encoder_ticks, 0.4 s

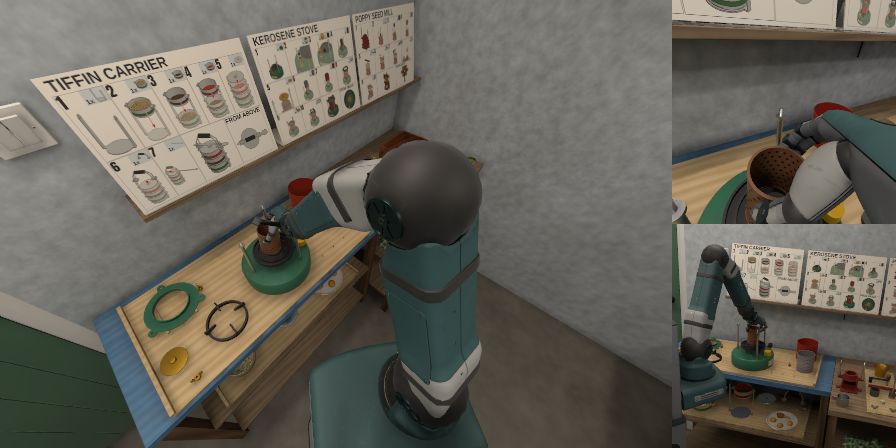R joints -29 15 127 -10 50, 515 293 205, 7 57 -82, 99 -15 -2, 59, tips 16 10 124, 24 84 125, 6 85 125. Torso joints 624. Base. Camera 17 161 773, 65 -10 -75, -15 -99 0
1717,2219,3492,1930,2617,59,16,10,124,24,84,125,6,85,125,624,0,0,2048

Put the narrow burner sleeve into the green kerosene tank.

1719,2226,3490,1929,2616,45,16,31,122,23,74,124,6,74,123,624,0,0,2048
